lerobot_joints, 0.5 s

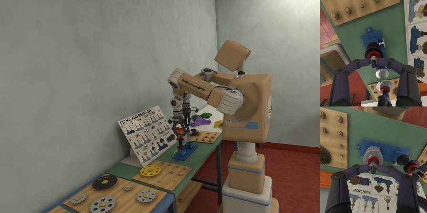R joints 111 -4 -112 80 -71 23 75, 402 -56 970, 0 0 -100, -16 99 0, 13, tips 0 -16 130, 0 14 131. L joints 118 -5 -129 87 -49 28 -12, 404 73 949, 0 -1 -100, 96 -27 0, 13, tips 0 15 129, 0 -14 131. Torso joints 518. Base. Camera -199 1174 1426, 54 -81 -20, -84 -53 -11
{"right_j1.pos": 111.0, "right_j2.pos": -3.9, "right_j3.pos": -111.7, "right_j4.pos": 79.9, "right_j5.pos": -70.6, "right_j6.pos": 23.5, "right_j7.pos": 75.0, "right_grip.pos": 11, "right_thumb_x.pos": 0.0, "right_thumb_y.pos": -15.6, "right_thumb_z.pos": 130.1, "right_index_x.pos": 0.0, "right_index_y.pos": 14.4, "right_index_z.pos": 130.9, "left_j1.pos": 118.1, "left_j2.pos": -5.0, "left_j3.pos": -129.0, "left_j4.pos": 87.4, "left_j5.pos": -49.0, "left_j6.pos": 28.5, "left_j7.pos": -12.2, "left_grip.pos": 10, "left_thumb_x.pos": 0.0, "left_thumb_y.pos": 15.1, "left_thumb_z.pos": 129.5, "left_index_x.pos": 0.0, "left_index_y.pos": -14.1, "left_index_z.pos": 130.7, "t1.pos": 518.2, "forward.pos": 0.0, "left.pos": 0.0, "turn_left.pos": 0.0}

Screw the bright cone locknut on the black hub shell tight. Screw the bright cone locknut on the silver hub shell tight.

{"right_j1.pos": 110.3, "right_j2.pos": -3.8, "right_j3.pos": -110.6, "right_j4.pos": 79.5, "right_j5.pos": -71.8, "right_j6.pos": 22.8, "right_j7.pos": 83.1, "right_grip.pos": 0, "right_thumb_x.pos": 0.0, "right_thumb_y.pos": -1.5, "right_thumb_z.pos": 120.7, "right_index_x.pos": 0.0, "right_index_y.pos": -9.0, "right_index_z.pos": 114.9, "left_j1.pos": 118.6, "left_j2.pos": -5.3, "left_j3.pos": -129.9, "left_j4.pos": 87.6, "left_j5.pos": -47.8, "left_j6.pos": 28.9, "left_j7.pos": -20.3, "left_grip.pos": 0, "left_thumb_x.pos": 0.0, "left_thumb_y.pos": 1.9, "left_thumb_z.pos": 120.9, "left_index_x.pos": 0.0, "left_index_y.pos": 9.0, "left_index_z.pos": 114.6, "t1.pos": 518.1, "forward.pos": 0.0, "left.pos": 0.0, "turn_left.pos": 0.0}
